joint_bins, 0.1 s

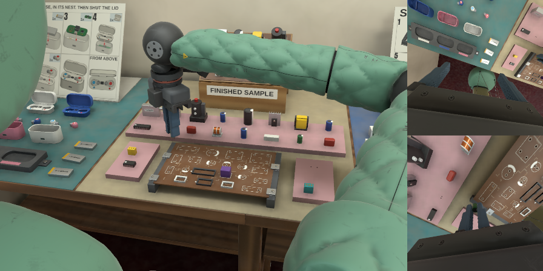R joints 90 32 -85 107 -89 94 -56, 726 -26 889, 1 0 -100, -75 -66 -1, 11. L joints 91 54 -63 112 101 -115 60, 679 293 1086, 0 0 -100, 0 -100 0, 110. Torso joints 507. Camera -57 -213 1350, 85 12 -52, 12 -99 -4

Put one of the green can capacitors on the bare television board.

128 134 128 139 129 127 166 0 127 128 128 128 128 128 128 255 130
